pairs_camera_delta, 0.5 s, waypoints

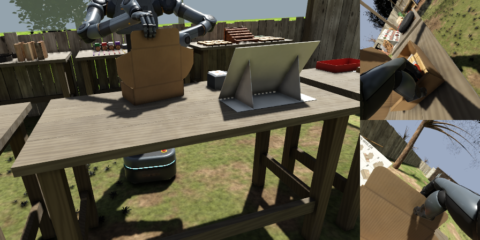R -132 -383 1127, 25 97 1, 43 -10 -90, 11, tips 17 32 124, 25 59 125, 6 60 125, -14 59 121. L -55 -244 1406, 14 97 22, 87 -22 44, 16, tips 17 -30 123, 25 -63 125, 6 -62 125, -14 -60 121. Base. Camera 1249, -4 -92 -39

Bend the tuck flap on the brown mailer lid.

R: position x=+0 y=+0 z=+0 rotation rx=+0.2 ry=-0.1 rz=+0.2 grip=-11 thumb thumb_x=+0 thumb_y=+13 thumb_z=-3 index index_x=-1 index_y=-11 index_z=-2 middle middle_x=+0 middle_y=-7 middle_z=-1 ring ring_x=+1 ring_y=-8 ring_z=+0 | L: position x=+0 y=+0 z=+0 rotation rx=-0.1 ry=-0.5 rz=-0.2 grip=-11 thumb thumb_x=+0 thumb_y=-6 thumb_z=+0 index index_x=+0 index_y=+8 index_z=+0 middle middle_x=+0 middle_y=+3 middle_z=-1 ring ring_x=+0 ring_y=+2 ring_z=+0 | base forward=+0 left=+0 turn_left=+0.0
